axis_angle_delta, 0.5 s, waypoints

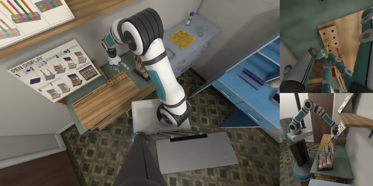R 534 326 1008, 0 0 -100, -76 65 0, 6, tips 0 -10 146, 108 -35 133, 7 9 147, -7 9 147, -105 -34 136. Base. Camera -2 183 1705, 36 -4 -93, -11 -99 0

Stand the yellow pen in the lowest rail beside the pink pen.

position: 0.0 0.0 0.7; gripper: 0.0; thumb: 0.0 0.8 -0.5; index: -1.2 0.4 0.8; middle: -0.5 -0.6 -0.3; ring: 0.5 -0.6 -0.4; little: 0.8 0.3 0.6
base: 0.0 0.0 0.0
